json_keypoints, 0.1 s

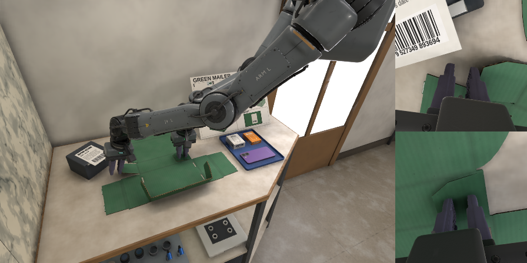R 432 83 822, 10 -5 -99, -80 -60 -5, 19. L 644 259 834, 26 11 -96, -69 -68 -26, 19. Base. Camera 195 808 1449, 19 -81 -56, -97 -24 3
{"right": {"points": [419.8, 89.9, 941.4, 447.3, 95.1, 823.1, 416.4, 71.6, 821.3]}, "left": {"points": [612.2, 246.2, 948.9, 630.0, 245.9, 828.6, 657.0, 272.4, 838.9]}, "base": [0.0, 0.0, 0.000]}

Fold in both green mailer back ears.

{"right": {"points": [419.3, 89.6, 936.5, 447.2, 95.3, 818.3, 415.3, 71.2, 816.3]}, "left": {"points": [609.1, 245.2, 966.2, 620.2, 237.7, 845.3, 648.2, 264.9, 852.7]}, "base": [0.1, 0.0, 0.000]}
